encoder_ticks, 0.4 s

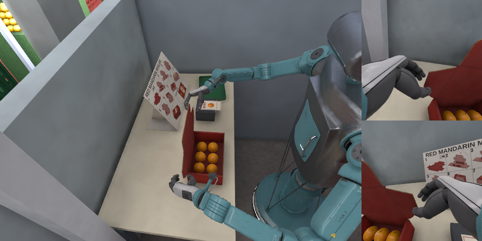R joints 48 37 -36 90 64 -43 52, 630 -143 170, 12 81 -57, 99 -14 0, 30, tips 15 24 125, 21 69 125, 4 70 125. L joints 43 45 -29 89 75 -42 43, 627 235 169, 17 -80 -57, -98 -21 0, 31, tips 15 -24 124, 21 -70 125, 5 -70 125. Torso joints 278. Base. Camera 497 624 952, 17 -65 -74, -98 -15 -10
2595,2467,1642,3074,2775,1563,2645,30,15,24,125,21,69,125,4,70,125,2541,2564,1721,3055,2902,1569,2541,31,15,-24,124,21,-70,125,5,-70,125,278,0,0,2048

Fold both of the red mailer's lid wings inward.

2600,2437,1631,3084,2718,1555,2689,31,15,24,125,21,70,125,4,69,125,2545,2549,1711,3066,2867,1570,2572,31,15,-24,124,21,-70,125,5,-70,125,278,0,0,2048
